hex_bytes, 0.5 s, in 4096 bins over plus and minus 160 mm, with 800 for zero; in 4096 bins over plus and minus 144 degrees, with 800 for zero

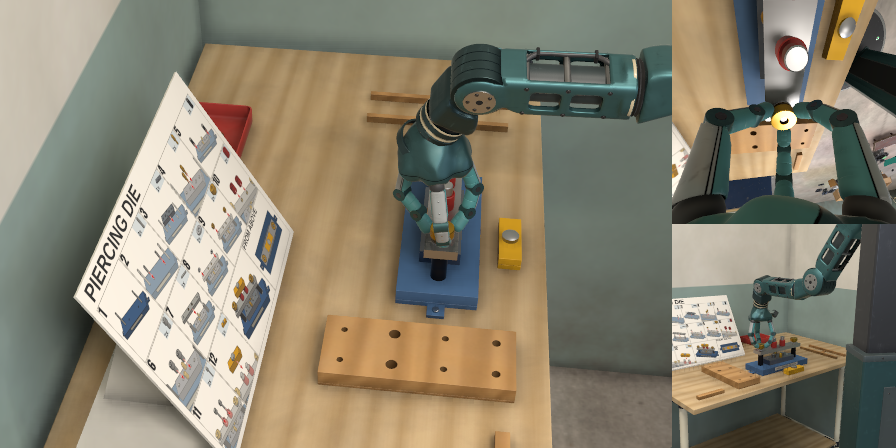R 143 937 1073, 14 98 -10, 83 -17 -53, 27, tips 0 -23 151, 18 11 151, -19 11 151. Base. Camera 1849, 0 66 76, 100 0 0

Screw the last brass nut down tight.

8068098057FD77AB1BEDD8008BC78B72678B7498E278174A800800800
